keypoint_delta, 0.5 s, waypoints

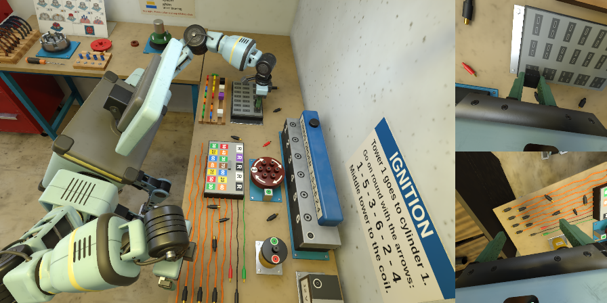R -79 644 138, 0 100 0, 17 0 99, 110. L 196 816 880, 0 100 0, 8 0 100, 27. Base. Camera 912, 5 81 58, 100 -6 0

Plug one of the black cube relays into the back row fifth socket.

R499500500 L504513500497499474503500527 B499500500
